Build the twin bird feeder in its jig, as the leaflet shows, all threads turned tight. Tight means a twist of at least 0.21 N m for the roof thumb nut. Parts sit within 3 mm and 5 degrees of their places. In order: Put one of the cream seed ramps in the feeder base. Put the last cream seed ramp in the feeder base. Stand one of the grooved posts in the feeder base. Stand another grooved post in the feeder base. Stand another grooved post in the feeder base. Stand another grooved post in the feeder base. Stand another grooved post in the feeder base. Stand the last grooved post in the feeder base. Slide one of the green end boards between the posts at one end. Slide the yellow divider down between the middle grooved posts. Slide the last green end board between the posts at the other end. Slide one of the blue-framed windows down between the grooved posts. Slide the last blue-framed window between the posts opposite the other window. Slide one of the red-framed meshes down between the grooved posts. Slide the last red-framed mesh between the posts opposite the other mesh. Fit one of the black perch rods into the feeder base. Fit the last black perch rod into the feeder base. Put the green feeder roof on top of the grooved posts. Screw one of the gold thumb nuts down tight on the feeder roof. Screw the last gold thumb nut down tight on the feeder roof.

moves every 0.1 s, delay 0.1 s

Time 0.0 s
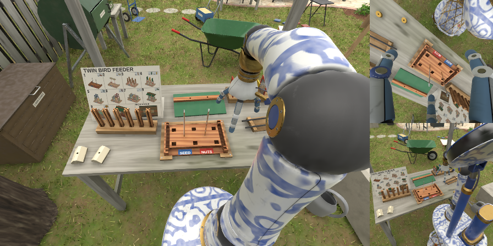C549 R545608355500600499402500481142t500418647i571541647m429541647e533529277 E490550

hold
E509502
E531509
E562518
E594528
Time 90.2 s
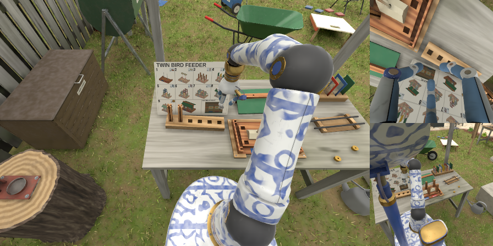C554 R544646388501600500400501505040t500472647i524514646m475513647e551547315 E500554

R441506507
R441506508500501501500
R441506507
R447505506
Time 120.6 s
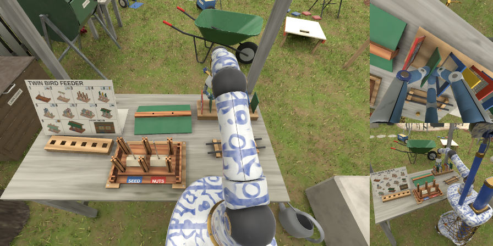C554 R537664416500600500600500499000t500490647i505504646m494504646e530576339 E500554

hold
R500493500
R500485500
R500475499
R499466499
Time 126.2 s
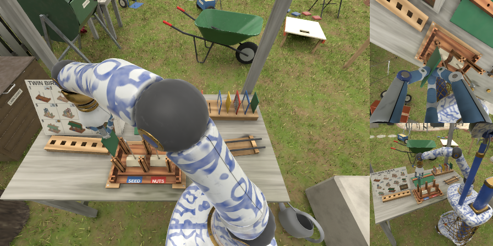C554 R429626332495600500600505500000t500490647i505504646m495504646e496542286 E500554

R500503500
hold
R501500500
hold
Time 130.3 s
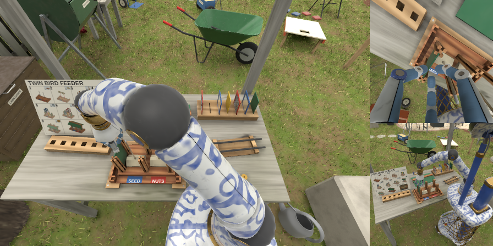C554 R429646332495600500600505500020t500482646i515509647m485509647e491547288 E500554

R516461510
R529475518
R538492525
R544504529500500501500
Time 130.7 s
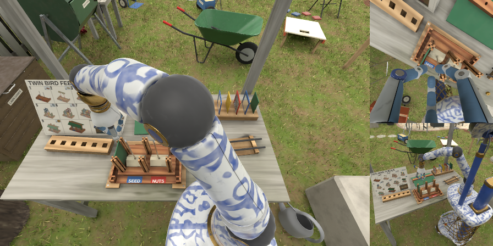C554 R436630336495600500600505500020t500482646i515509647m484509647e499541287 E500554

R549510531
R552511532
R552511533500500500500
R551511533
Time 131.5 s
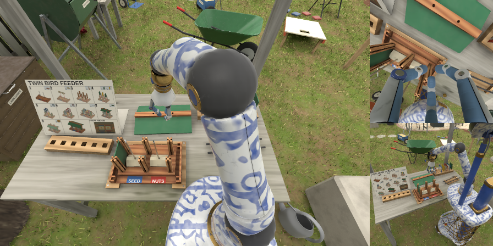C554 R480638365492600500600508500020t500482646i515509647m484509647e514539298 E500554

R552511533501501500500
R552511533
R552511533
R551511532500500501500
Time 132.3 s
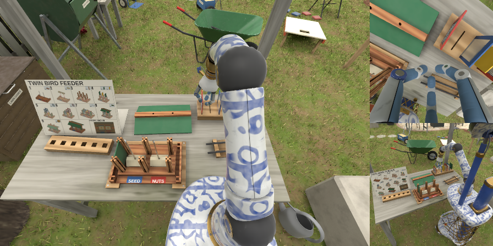C554 R526648394490599499599510499020t500482646i515509647m484509647e528552321 E500554

R551511532501500501500
R550511532
R545510529
R536508524
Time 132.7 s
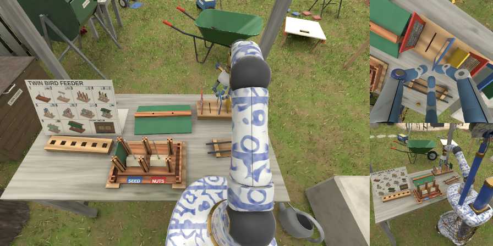C554 R549653409488599499599512499020t500482646i515509647m484509647e540566333 E500554

R524505516501501500500
R515503509
R507501504
hold
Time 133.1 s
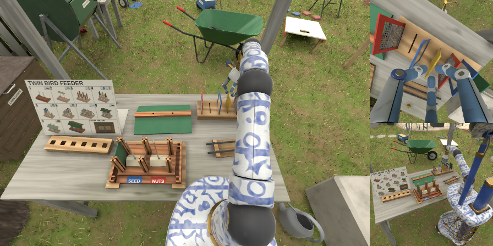C554 R561656417488599500599512499020t500482646i515509647m484509647e548578339 E500554

hold
hold
hold
hold
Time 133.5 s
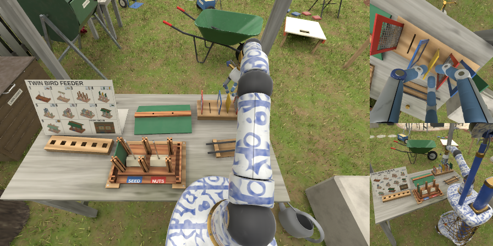C554 R562656417488599500599512499020t500482646i515509647m484509647e549579339 E500554

R500500500
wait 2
R500503498
R500507496
R500512497
R500516498
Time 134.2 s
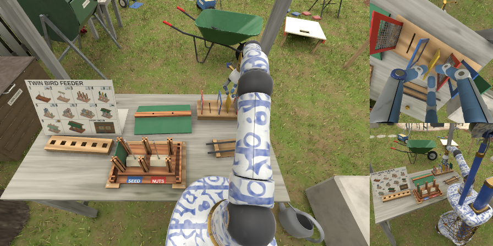C554 R562658416488599500599512499020t500482646i515509647m484509647e548578339 E500554

R500515499
R500510499
R500505500
hold
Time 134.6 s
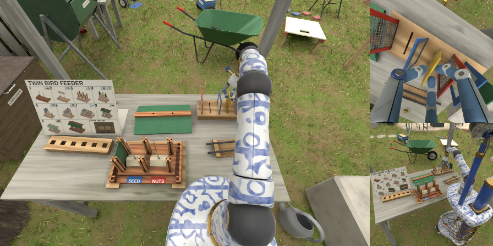C554 R562664416488599500599512499020t500482646i515509647m484509647e548579340 E500554

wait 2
Rt500505500i496498500m504497500
hold
Ri496498500m504497500
Rt500505500i496497500m505497500
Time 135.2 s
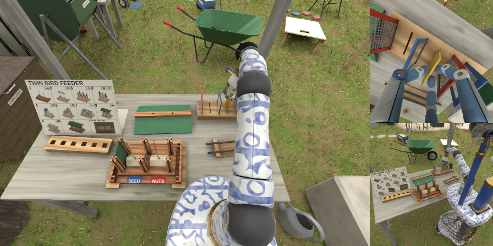C554 R562664416488599500599512499014t500486646i513508647m487508647e548580340 E500554

Ri496497500m505498500
Rt500501500i496497500m505497500
Rt500499500i500500499m505496500
Rm505496499
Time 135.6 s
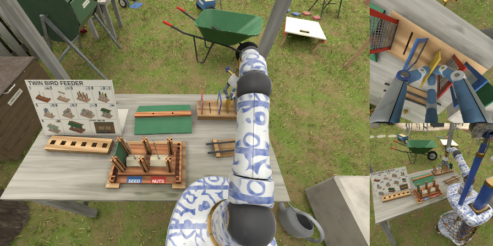C554 R562664416488599500599512499007t500488647i510506647m491506647e548580340 E500554

Rt500509496i492495495m507495495
Rt500516492i483490490m515491488
Rt500520489i478487485m519488483
Rm519488485
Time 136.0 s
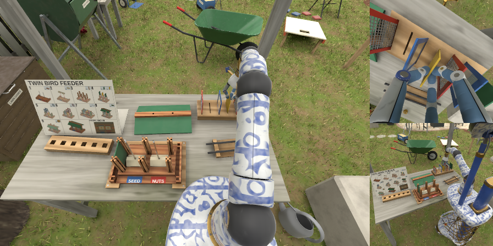C554 R562664416488599500599512499002t500489647i507504645m495504646e548580340 E500554

Ri481488486
Ri482488487
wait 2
R500493500
R500485500
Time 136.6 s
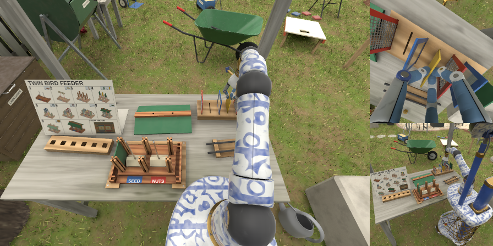C554 R562664416488599500599512499000t500490646i506505645m495505646e548580340 E500554

R499475499
R499466499
R496456497499500501500
R492448494
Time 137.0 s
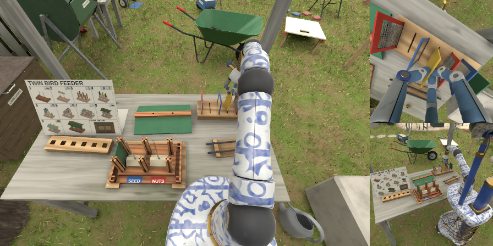C554 R562654416488599501599512499000t500490646i505504645m495504646e548576338 E500554

R485445487
R477446481
R468453474
R461462469
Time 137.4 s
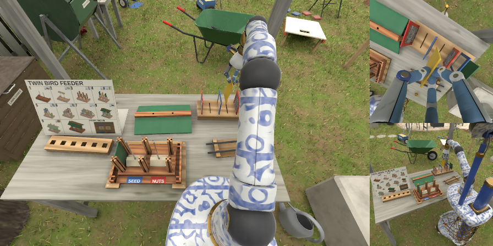C554 R555630410488599500599512499000t500490646i505504645m495504646e544563331 E500554

R456471465
R454479462
R452484461
R451486461
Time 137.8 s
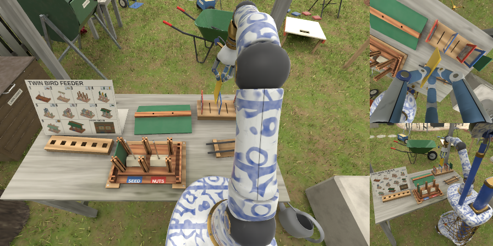C554 R536616395488599500599512499000t500490646i505504645m495504646e534545315 E500554

R450486461
R450487461
R450487461
R451486461499499500500
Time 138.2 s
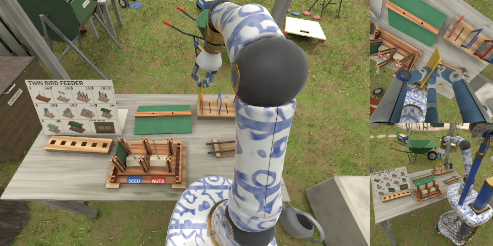C554 R515610378488599500599512499000t500490646i505504645m495504646e529535297 E500554

R451486461
R451487461
R451487461
R451487461
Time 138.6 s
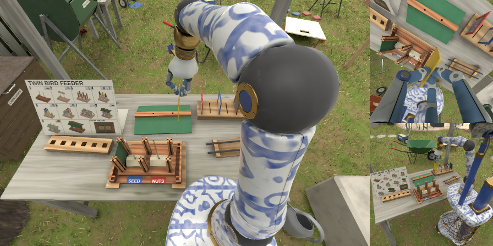C554 R493604360489599500599511499000t500490646i505504645m495504646e527531284 E500554

R451488461
R451492462
R453506464
R458521467
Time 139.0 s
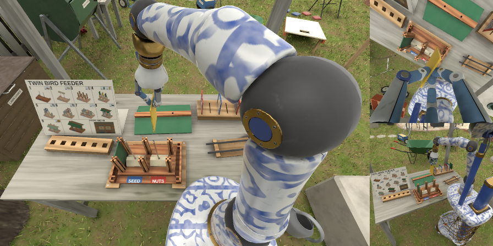C554 R471599343489599500599511499000t500490646i505504645m495504646e526529278 E500554

R471535476
R484543487
R493537495
R498527498
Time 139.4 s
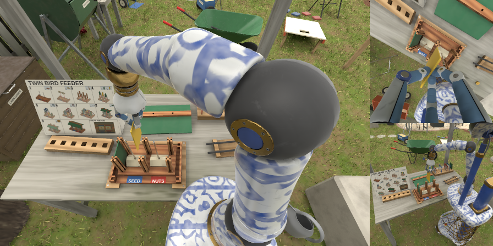C554 R458614332489599500599511499000t500490646i505504645m495504646e522530278 E500554

R500518499
R501512501
R501506501
hold
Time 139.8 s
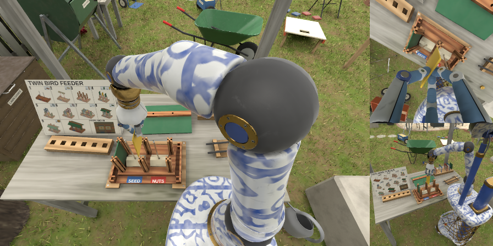C554 R457623331489599500599511499000t500490646i505504645m495504646e520531280 E500554

hold
hold
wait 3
R500501500500500499500
R499502500501500498500
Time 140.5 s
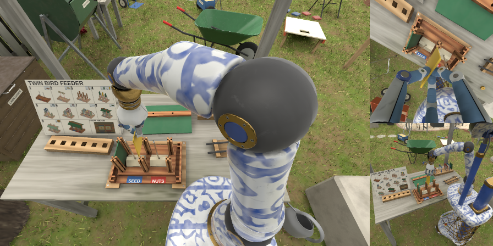C554 R457623331489599500599511499000t500490646i505504645m495504646e520531280 E500554

R499502500501500497500
R500501500501500497500
R499501500501500498500
R499501500501500498500
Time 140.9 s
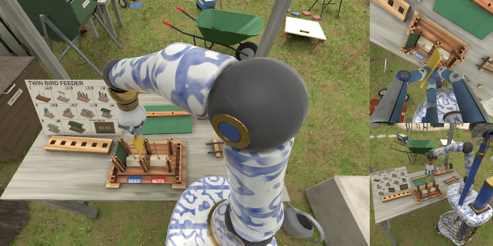C554 R457624331493600501600507499000t500490646i505504645m495504646e518532281 E500554

R500501500
hold
hold
hold
hold
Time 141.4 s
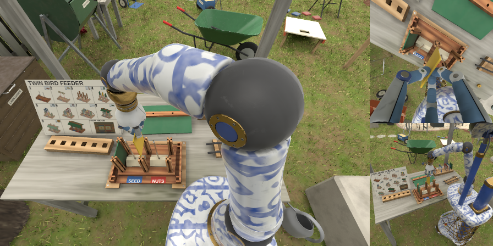C554 R457625332494600502600506499000t500490646i505504645m495504646e518532281 E500554

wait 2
R500501500
R500504500499500500500
R500505500
R500504500
R500504500
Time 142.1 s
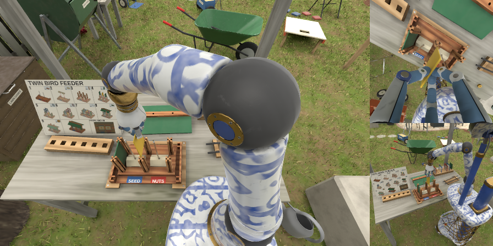C554 R457626331494600501600506499000t500490646i505504645m495504646e517532281 E500554

R500503500
hold
hold
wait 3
R500507500
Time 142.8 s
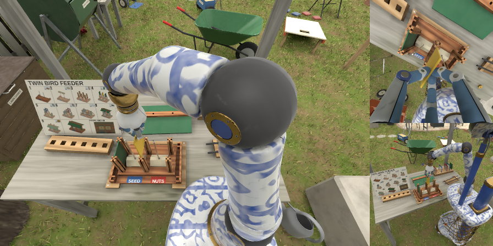C554 R457627332494600501600506499000t500490646i505504645m495504646e517532282 E500554

R500516500
R500528500
R500538500
R500543500
